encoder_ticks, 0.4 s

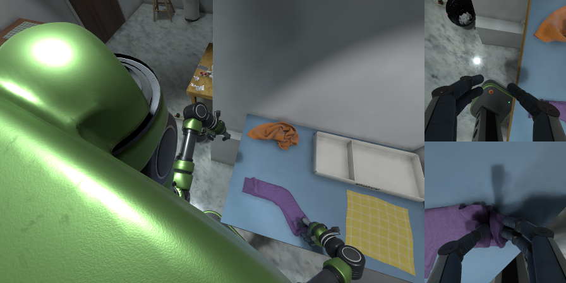R joints 21 -13 93 51 -79 87, 394 -226 20, 8 15 -99, -46 -87 -17, 20, tips 0 -19 145, 12 21 146, -12 16 147. L joints 33 -9 113 46 -96 91, 418 334 152, 17 0 -98, 48 -87 8, 40, tips 0 29 146, 12 -28 146, -12 -28 146. Torso joints 735. Base. Head 44 62. Camera 78 45 942, 34 33 -88, 70 -72 0
2287,1899,3108,2625,1154,3035,20,0,-19,145,12,21,146,-12,16,147,2428,1940,3337,2568,953,3081,40,0,29,146,12,-28,146,-12,-28,146,735,0,0,2048,2549,2750

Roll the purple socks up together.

2274,1902,3102,2629,1165,3041,8,0,-12,145,12,15,146,-12,9,147,2428,1941,3337,2568,953,3081,39,0,29,146,12,-27,147,-12,-27,147,735,0,0,2048,2549,2750
